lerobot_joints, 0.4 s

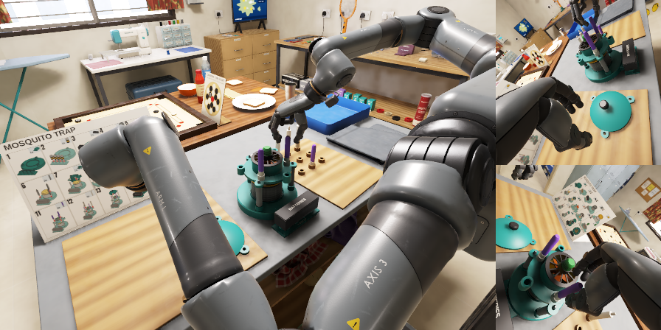R joints 97 50 -81 109 -107 56 -131, 475 79 226, 6 -1 -100, 77 63 4, 34, tips 17 21 123, 26 71 124, 6 72 125, -13 40 61. L joints -19 68 36 116 102 -84 -39, 420 448 204, 0 0 -100, -64 77 0, 45, tips 17 -16 124, 26 -78 125, 6 -78 124, -15 -78 121. Torso joints 603. Base. Camera -22 574 598, 68 -48 -55, -60 -80 -4
{"right_j1.pos": 97.2, "right_j2.pos": 49.8, "right_j3.pos": -81.1, "right_j4.pos": 109.2, "right_j5.pos": -107.1, "right_j6.pos": 56.1, "right_j7.pos": -131.1, "right_grip.pos": 36, "right_thumb_x.pos": 17.3, "right_thumb_y.pos": 20.6, "right_thumb_z.pos": 123.3, "right_index_x.pos": 25.7, "right_index_y.pos": 70.9, "right_index_z.pos": 124.5, "right_middle_x.pos": 5.6, "right_middle_y.pos": 71.6, "right_middle_z.pos": 124.6, "right_ring_x.pos": -13.2, "right_ring_y.pos": 40.4, "right_ring_z.pos": 61.5, "left_j1.pos": -18.8, "left_j2.pos": 67.7, "left_j3.pos": 35.7, "left_j4.pos": 115.5, "left_j5.pos": 101.8, "left_j6.pos": -84.5, "left_j7.pos": -38.6, "left_grip.pos": 47, "left_thumb_x.pos": 16.5, "left_thumb_y.pos": -15.8, "left_thumb_z.pos": 123.7, "left_index_x.pos": 26.3, "left_index_y.pos": -77.7, "left_index_z.pos": 125.1, "left_middle_x.pos": 5.6, "left_middle_y.pos": -77.6, "left_middle_z.pos": 124.4, "left_ring_x.pos": -15.4, "left_ring_y.pos": -77.9, "left_ring_z.pos": 120.9, "t1.pos": 602.8, "forward.pos": 0.0, "left.pos": 0.0, "turn_left.pos": 0.0}

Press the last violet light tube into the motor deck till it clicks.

{"right_j1.pos": 97.7, "right_j2.pos": 54.8, "right_j3.pos": -79.0, "right_j4.pos": 109.7, "right_j5.pos": -101.9, "right_j6.pos": 57.4, "right_j7.pos": -135.2, "right_grip.pos": 38, "right_thumb_x.pos": 17.3, "right_thumb_y.pos": 19.9, "right_thumb_z.pos": 123.3, "right_index_x.pos": 25.8, "right_index_y.pos": 73.3, "right_index_z.pos": 124.5, "right_middle_x.pos": 5.6, "right_middle_y.pos": 72.9, "right_middle_z.pos": 124.4, "right_ring_x.pos": -13.2, "right_ring_y.pos": 40.0, "right_ring_z.pos": 65.9, "left_j1.pos": -18.7, "left_j2.pos": 67.7, "left_j3.pos": 35.6, "left_j4.pos": 115.6, "left_j5.pos": 101.8, "left_j6.pos": -84.4, "left_j7.pos": -38.5, "left_grip.pos": 47, "left_thumb_x.pos": 16.5, "left_thumb_y.pos": -15.4, "left_thumb_z.pos": 123.7, "left_index_x.pos": 26.4, "left_index_y.pos": -77.8, "left_index_z.pos": 125.1, "left_middle_x.pos": 5.6, "left_middle_y.pos": -77.7, "left_middle_z.pos": 124.3, "left_ring_x.pos": -15.1, "left_ring_y.pos": -77.8, "left_ring_z.pos": 120.8, "t1.pos": 602.7, "forward.pos": 0.0, "left.pos": 0.0, "turn_left.pos": 0.0}
